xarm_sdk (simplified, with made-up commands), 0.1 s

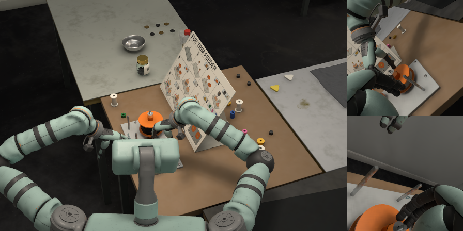R 608 -16 80, 0 0 -100, 35 94 0, 21, tips 12 22 104, 18 56 105, 4 56 105. L 501 140 132, 0 0 -100, -45 89 0, 81, tips 13 11 103, 18 -89 104, 4 -89 106. Base. Camera -699 -111 1428, 73 3 -68, 4 -100 0
right.set_servo_cartesian([608.0, -16.2, 79.7, 179.9, -0.3, 159.3])
right.set_gripper_position(224)
right.move_thumb(12.5, 22.2, 104.4)
right.move_index(18.5, 56.0, 105.2)
right.move_middle(3.7, 56.0, 105.4)
left.set_servo_cartesian([500.6, 140.4, 132.1, 180.0, -0.2, -153.2])
left.set_gripper_position(850)
left.move_thumb(12.5, 10.7, 103.1)
left.move_index(18.2, -89.4, 104.1)
left.move_middle(3.6, -89.4, 105.6)
base.move(0.0, 0.0, 0.0)

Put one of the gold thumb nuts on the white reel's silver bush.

right.set_servo_cartesian([607.6, -17.7, 102.4, 179.9, -0.3, 159.3])
right.set_gripper_position(489)
right.move_thumb(12.5, 8.8, 104.4)
right.move_index(18.0, 69.3, 105.2)
right.move_middle(3.7, 70.0, 105.4)
left.set_servo_cartesian([500.6, 140.6, 132.2, 179.9, -0.2, -153.2])
left.move_thumb(12.6, 10.6, 103.2)
left.move_index(18.1, -88.6, 104.2)
left.move_middle(3.7, -89.6, 105.5)
base.move(0.1, 0.1, 0.0)
